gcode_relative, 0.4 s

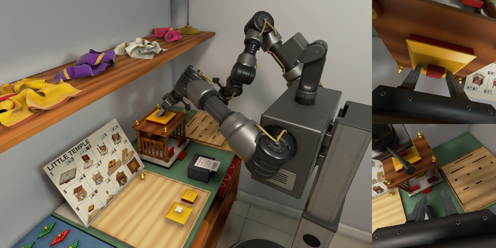R 487 -95 309, 64 -4 -77, -6 -100 0, 34. L 717 -4 260, 61 12 -78, -19 98 0, 58. Base. Camera -89 866 884, 51 -69 -51, -80 -60 0

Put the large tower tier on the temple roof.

T2 G91 G1 X-22.9 Y0.1 Z24.0 A0.2 B0.1 C-1.0 S58.3
